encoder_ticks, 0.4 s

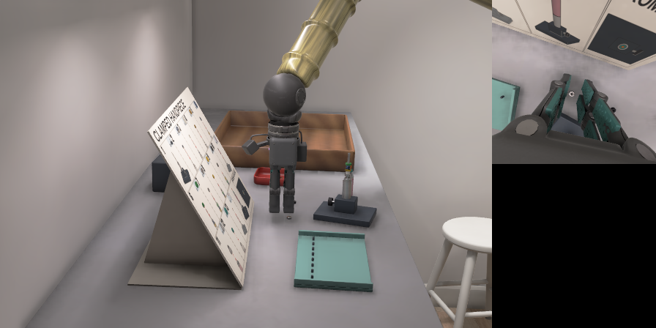R joints 125 40 26 104 -67 -48 54, 727 -334 38, -1 0 -100, -24 -97 1, 23. Torso joints 646. Camera 1080 919 497, -21 -94 -28, -98 21 2
3468,2498,2339,3229,1285,1498,2661,23,646

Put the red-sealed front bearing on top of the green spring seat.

3465,2498,2338,3229,1281,1503,2662,23,646
